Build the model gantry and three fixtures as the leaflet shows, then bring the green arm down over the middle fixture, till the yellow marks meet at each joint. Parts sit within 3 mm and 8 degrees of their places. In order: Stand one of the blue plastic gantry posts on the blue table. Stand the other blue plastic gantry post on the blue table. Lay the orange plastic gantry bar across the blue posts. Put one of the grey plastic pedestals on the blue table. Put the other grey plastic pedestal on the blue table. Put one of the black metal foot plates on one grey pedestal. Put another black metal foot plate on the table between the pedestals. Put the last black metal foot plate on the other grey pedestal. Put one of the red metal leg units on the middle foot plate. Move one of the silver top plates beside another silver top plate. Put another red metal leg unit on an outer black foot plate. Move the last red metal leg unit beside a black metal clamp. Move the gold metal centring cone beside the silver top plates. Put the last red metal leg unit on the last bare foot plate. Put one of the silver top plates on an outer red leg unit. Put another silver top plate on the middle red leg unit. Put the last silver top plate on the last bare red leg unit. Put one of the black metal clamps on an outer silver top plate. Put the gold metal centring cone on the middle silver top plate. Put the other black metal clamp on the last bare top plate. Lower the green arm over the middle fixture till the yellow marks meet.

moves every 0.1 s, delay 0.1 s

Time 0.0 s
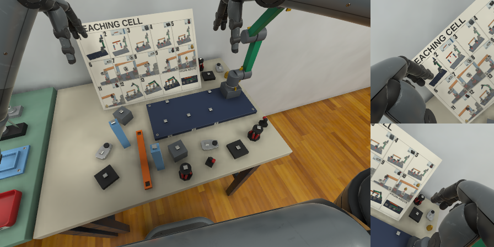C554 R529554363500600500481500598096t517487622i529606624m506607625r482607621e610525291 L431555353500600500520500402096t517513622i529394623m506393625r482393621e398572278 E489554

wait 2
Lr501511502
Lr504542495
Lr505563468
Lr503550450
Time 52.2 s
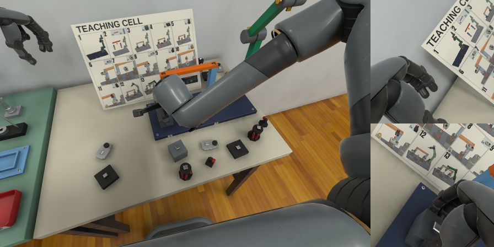C554 R482615343501600498470502595041t516516623i526574625m506574625r486543557e567520319 L397565359500600500491500400045t517484623i526422624m506423625r487460566e384568262 E489554

hold
hold
hold
Rt504531493i499486497m500485496
Rt501511499i500495499m500495499
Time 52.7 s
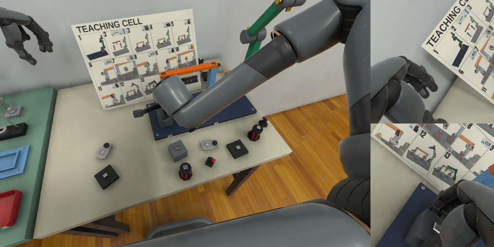C554 R482615343501600499470502595041t516516623i526574625m506574625r486543557e567520319 L397565359500600500491500400045t517484623i526422624m506423625r487460566e384568263 E489554

Rt500499500i500501500m500501500
R500502500t500499500
Rt500499500i500502500m500502500
R501501500t500499500i500503500m500502500
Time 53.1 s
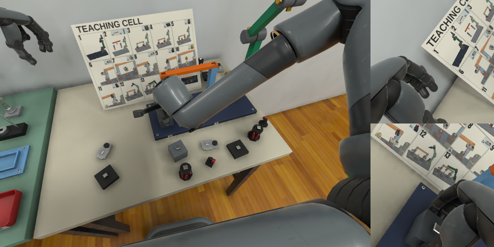C554 R482615343501600499470502595046t516512624i526575625m506575625r486543557e567520319 L397565359500600500491500400045t517484623i526422624m506423625r487460566e384568262 E489554

Rt500496499i501506500m500506500r500499502
Rt501493499i501509500m500509500r500499505
Rt501496500r500498506
Rr500498506
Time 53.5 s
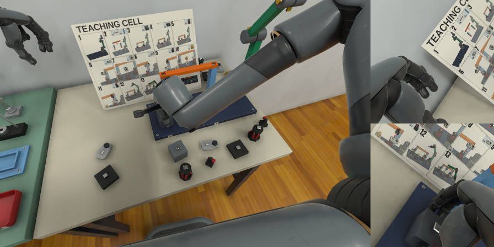C554 R482616343501600498470502595059t517508623i527583625m506583625r487542560e567520319 L397565359500600500491500400045t517484623i526422624m506423625r487460566e384568262 E489554

Rt500501501r500499505
Re509515502
R499500500t500501500e517530504
R500500500t500501500r500500501e519538503
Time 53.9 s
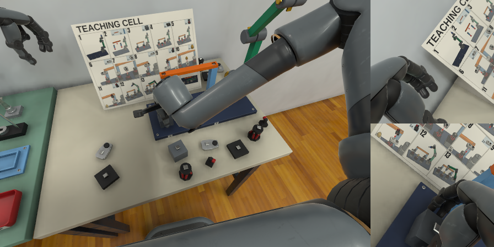C554 R482615343501600498470502595061t517508624i527585625m506585625r487540566e569522320 L397565359500600500491500400045t517484623i526422624m506423625r487460566e384568262 E489554

R500500500500500501500e518539501
Re515540499
Re513540498
R500500500e510540496
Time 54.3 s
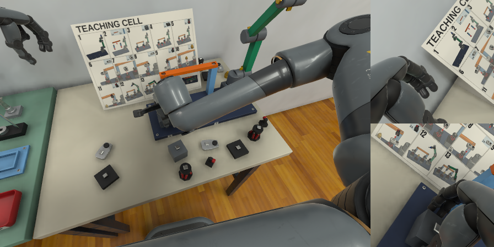C554 R482615343501600498470502595060t517508624i527585625m506585625r487540566e576539320 L397565359500600500491500400045t517484623i526422624m506423625r487460566e384567262 E489554

Re508541494
Re506542492
Re504543490
Re502543488
